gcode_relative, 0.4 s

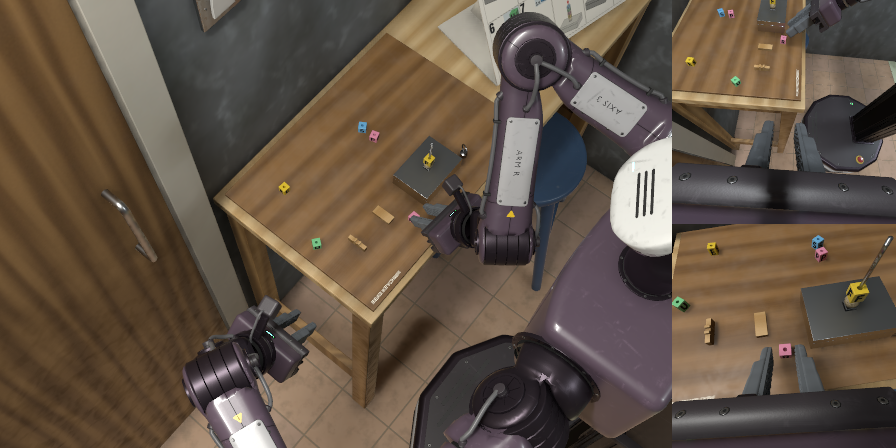R 401 -52 59, 69 -6 -72, -9 -100 0, 24. L 412 268 171, 0 -71 -70, -100 1 0, 22. Base. Camera 110 508 1361, 28 -31 -91, -77 -64 -2

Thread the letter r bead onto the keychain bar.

T1 G91 G1 X18.2 Y-0.8 Z-30.7 A-0.1 B0.0 C0.9 S23.6
T2 G91 G1 X0.5 Y-0.3 Z-0.1
